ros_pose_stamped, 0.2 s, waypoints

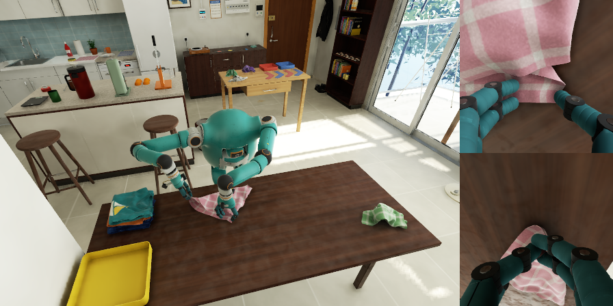R 445 -316 78, 16 34 -93, -99 1 -17, 0, tips 0 -3 144, 12 2 146, -12 7 146. L 571 -138 17, -1 -1 -100, 64 76 -2, 41, tips 0 29 145, 12 -28 147, -12 -28 147. Base. Camera 1347 -244 959, -81 14 -58, 21 98 -5
right_pose: {position: {x: 0.4447, y: -0.3156, z: 0.0781}, orientation: {x: -0.701, y: 0.688, z: 0.062, w: 0.180}}
right_gripper: {position: 0.0000}
right_thumb: {thumb_x: 0.0000, thumb_y: -0.0030, thumb_z: 0.1443}
right_index: {index_x: 0.0115, index_y: 0.0024, index_z: 0.1459}
right_middle: {middle_x: -0.0115, middle_y: 0.0074, middle_z: 0.1461}
left_pose: {position: {x: 0.5712, y: -0.1382, z: 0.0170}, orientation: {x: -0.343, y: -0.939, z: 0.007, w: 0.004}}
left_gripper: {position: 0.0405}
left_thumb: {thumb_x: 0.0000, thumb_y: 0.0294, thumb_z: 0.1454}
left_index: {index_x: 0.0115, index_y: -0.0279, index_z: 0.1468}
left_middle: {middle_x: -0.0115, middle_y: -0.0285, middle_z: 0.1467}
base: {forward: 0.0000, left: 0.0000, turn_left: 0.000}

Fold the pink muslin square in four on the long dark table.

right_pose: {position: {x: 0.4442, y: -0.3162, z: 0.0771}, orientation: {x: -0.700, y: 0.687, z: 0.063, w: 0.182}}
right_thumb: {thumb_x: 0.0000, thumb_y: 0.0056, thumb_z: 0.1400}
right_index: {index_x: 0.0115, index_y: -0.0040, index_z: 0.1430}
right_middle: {middle_x: -0.0115, middle_y: -0.0005, middle_z: 0.1433}
left_pose: {position: {x: 0.5738, y: -0.1364, z: 0.0131}, orientation: {x: -0.343, y: -0.939, z: 0.006, w: 0.005}}
left_gripper: {position: 0.0245}
left_thumb: {thumb_x: 0.0000, thumb_y: 0.0212, thumb_z: 0.1454}
left_index: {index_x: 0.0115, index_y: -0.0184, index_z: 0.1468}
left_middle: {middle_x: -0.0115, middle_y: -0.0203, middle_z: 0.1466}
base: {forward: 0.0001, left: -0.0001, turn_left: 0.000}
